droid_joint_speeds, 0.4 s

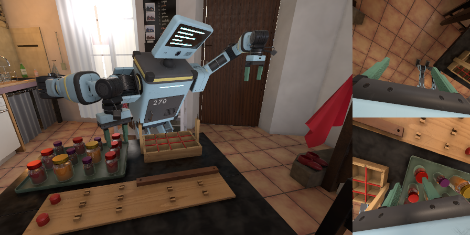R joints 149 80 -110 122 -83 92 31, 411 -396 879, -1 0 -100, 17 -99 0, 56. L joints 7 127 45 97 125 -97 32, 465 367 1079, 0 0 -100, 0 -100 0, 110. Torso joints 312. Base. Camera 1002 -505 1172, -79 51 -33, 55 84 -1

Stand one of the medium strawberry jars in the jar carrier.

[-0.05, 0.11, 0.07, -0.17, -0.04, 0.07, 0.67, 0.49, 0.00, 0.00, 0.00, 0.00, 0.00, 0.00, 0.00, 0.00, 0.000, 0.000, 0.000, 0.000]
